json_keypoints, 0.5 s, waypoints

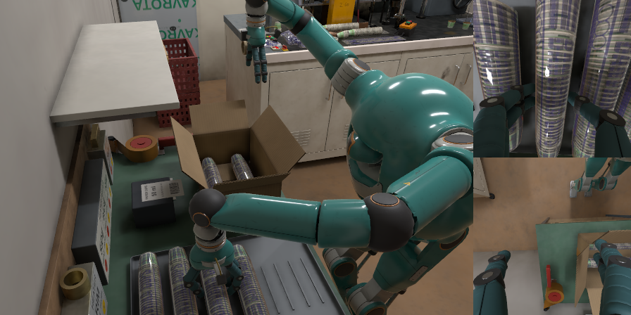R 354 -383 283, 0 -2 -100, 0 100 -2, 126, tips 0 -75 146, 12 74 147, -12 74 147. L 625 245 38, -1 0 -100, 100 0 -1, 46, tips 0 31 145, 12 -32 146, -12 -32 147. Base. Camera 699 753 727, -20 -81 -56, -97 24 0
{"right": {"points": [354.6, -381.1, 403.2, 354.4, -456.5, 284.7, 353.9, -310.4, 281.8], "thumb": [0.0, -74.9, 145.6], "index": [11.5, 73.7, 146.7], "middle": [-11.5, 73.7, 146.7]}, "left": {"points": [625.9, 244.7, 157.8, 658.0, 245.2, 37.5, 592.0, 244.9, 38.0], "thumb": [0.0, 31.3, 145.2], "index": [11.5, -31.6, 146.4], "middle": [-11.5, -31.9, 146.5]}, "base": [0.0, 0.0, 0.000]}

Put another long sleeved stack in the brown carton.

{"right": {"points": [354.8, -380.9, 403.3, 354.5, -456.4, 284.7, 354.0, -310.3, 281.8], "index": [11.5, 73.6, 146.8], "middle": [-11.5, 73.6, 146.8]}, "left": {"points": [622.0, 255.0, 199.5, 647.2, 255.6, 79.4, 595.8, 255.3, 79.6], "thumb": [0.0, 23.1, 143.7], "index": [11.5, -25.1, 145.6], "middle": [-11.5, -25.3, 145.7]}, "base": [0.1, -0.1, 0.000]}
